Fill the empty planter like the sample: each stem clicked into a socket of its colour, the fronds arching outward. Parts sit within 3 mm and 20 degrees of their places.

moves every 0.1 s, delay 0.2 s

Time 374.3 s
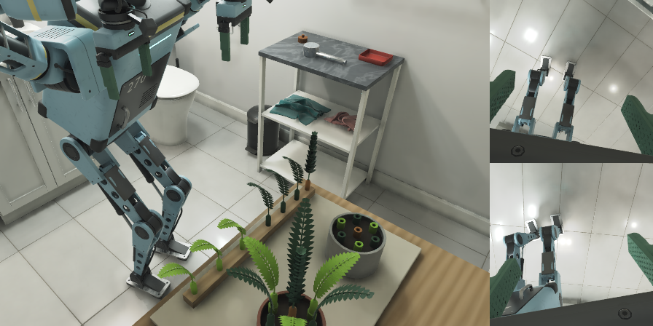C538 R436598439499600500462499408110e364551415 L493599492500600500462500407110e499558567

hold
R500497500 L500497500e503503499
R499490500500500499500e497489503 L499489500e507507496
R499482501e495479506 L499481501500500499500e507504495
R499475501499500499500e495473507 L499474501e504499494
R499472501e495471507 L498471501499500499500e500494494
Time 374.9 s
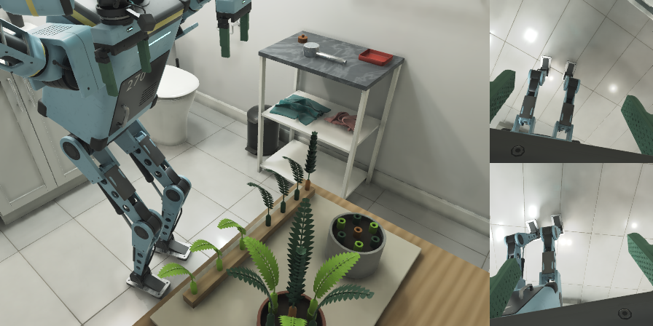C538 R436593439500600500462500408110e363546416 L492594492500600500462500407110e501559566

R499474500e495471507 L498474500e498491495
R499478500500500500500e496472506 L499478500e496489496
R499479500e496473505 L500479500e494488497
R500480500500500499500e496473506 L500480500e493488497
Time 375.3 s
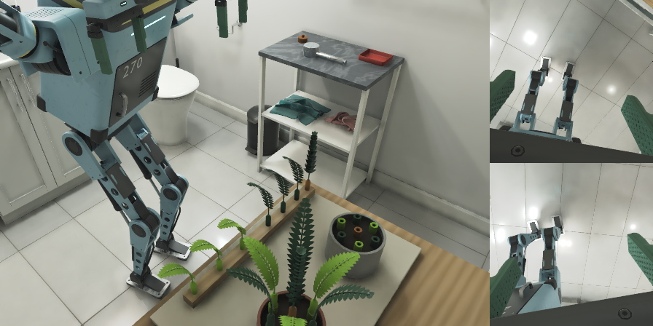C538 R435582440501600499462499408110e361534419 L492582493501600499462500407110e500555564

R500482500e497473506 L500482500e492490497
R501484500500500501500e499473506 L501485500e490493496
R503488499e502474506 L502490499e489496496
R504496499501500502500e505481504 L504499499501500502500e491503495
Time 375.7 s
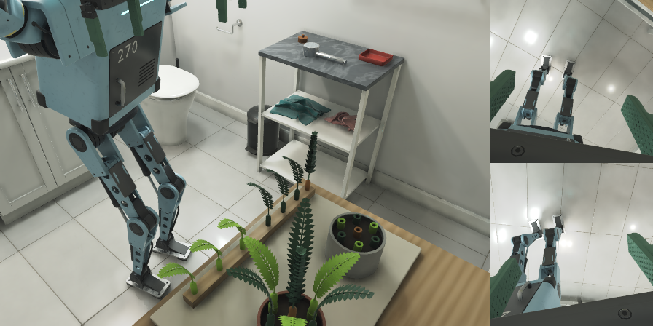C538 R435573440501600499462499408110e360522422 L492573493501600499462500407110e496551563

R503502499 L503505498e496507496
L502505499
hold
hold
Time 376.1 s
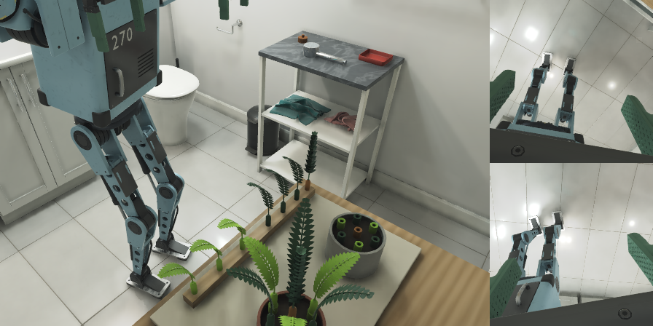C538 R437573439499600500462499408110e362517423 L493575492499600500462500408110e494553561

hold
R499500499
R499502495500501500500
R496505488500503500500
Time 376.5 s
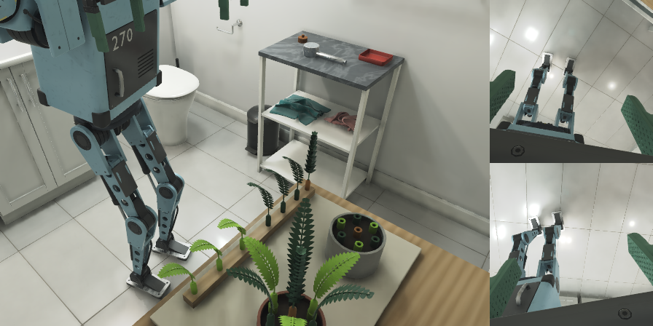C538 R436573439499600500462499408110e362517423 L493574492500600500462500408110e494552561

R492510480499505500500e491514489
R489516474499506500500e488521484
R487522470500507501500e486526481
R484528467500508501500e485531480
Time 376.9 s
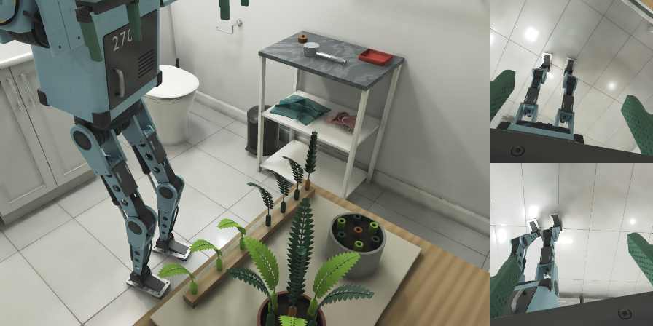C538 R433578432499600499456499410110e358523418 L493574492500600500462500407110e494552561

R483534467499509502500e484535480
R483539469500509502500e486540480
R483544473500508503500e488546480 L500500500
R484546479500507503500e490547483
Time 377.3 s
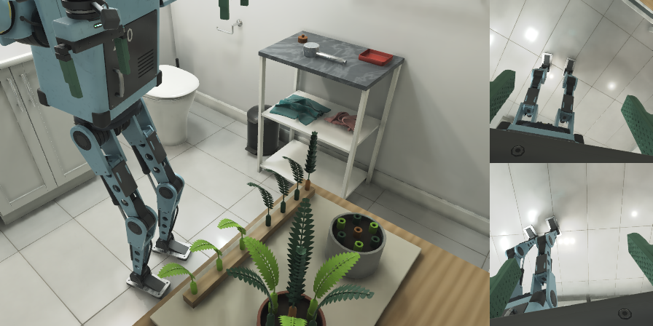C538 R426592418496600500445498417110e352538409 L493574492500600500462500407110e494552561

R487548485500505504500e493547485
R491545492500504503500e496545488
R493545497500503503500e498543491
R495540500500502502500e501538495
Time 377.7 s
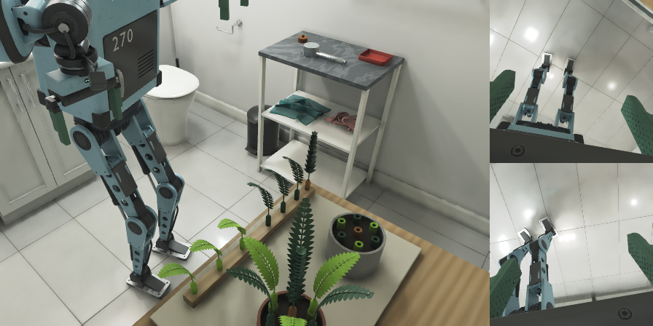C538 R421613411492600501438496421110e349559402 L493574492500600500462500407110e494552561

R497534503500501502500e503534495
R500526505
R500520505500500501500
R500512504e502516499
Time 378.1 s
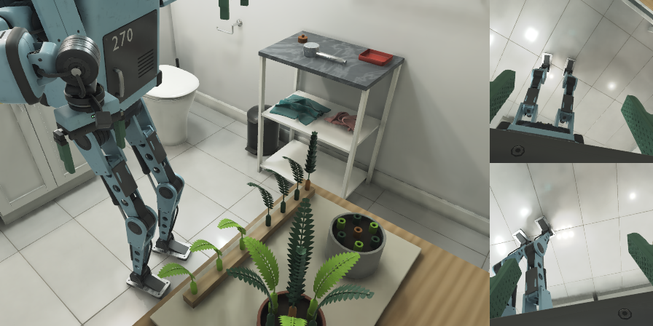C538 R420628412489599502437494422110e349574400 L493574492500600500462500407110e494552561

Re501507500
Re501500500
hold
R500500500
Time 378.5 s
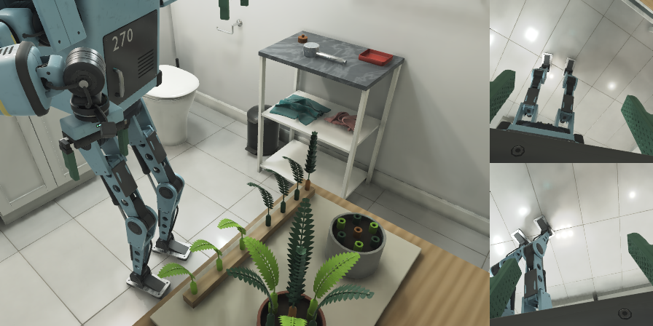C538 R420631413489599501437494422110e350578400 L493574492500600500462500407110e494552561

hold
R500501500e501503500
R501505502e502509500
R501512504e503514500
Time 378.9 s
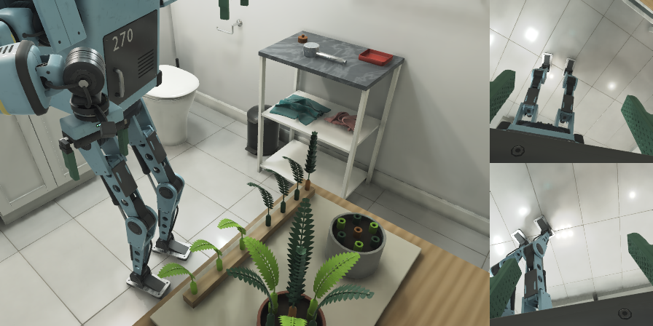C538 R420631414489599501437494422110e350578400 L493574492500600500462500407110e494552561

R502520508501500501500e505520500
R504526512e507526500
R507531517500499500500e511535502
R509536523499498500500e514540504
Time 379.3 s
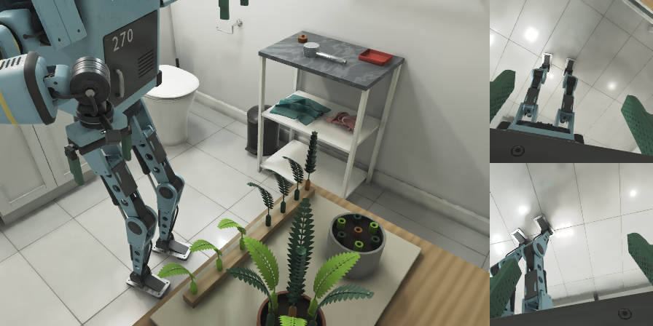C538 R421639417488599502437494422110e352586400 L493573492500600500462500408110e494552561

R512535529499497499500e518541506
R515535535499496498500e521543509
R518532540499495497500e525543511
R521527543499495496500e527540513
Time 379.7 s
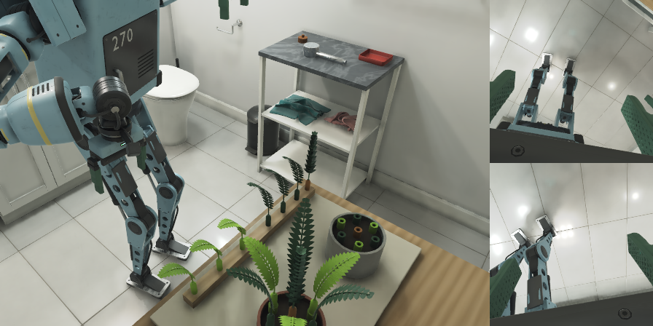C538 R426655429489599501441494420110e359605403 L493574492500600500462500407110e494552561

R521524545499494495500e529537515
R521516543499494494500e527531516
R518512542499494494500e526527516
R516507536499495494500e523521514
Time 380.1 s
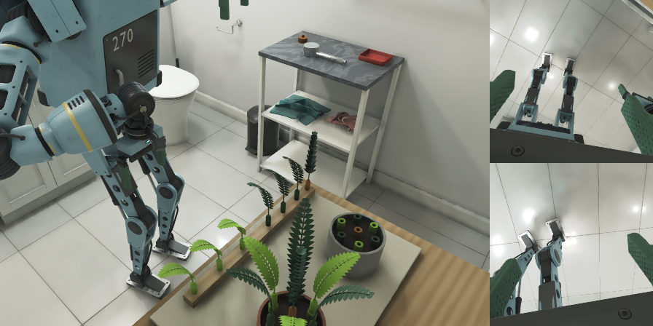C538 R435665448497600498448497415110e372621409 L493574492500600500462500407110e494552561

R513504530499496494500e519516512
R509502522500497496500
R505501513500498498500
R502500505500499499500
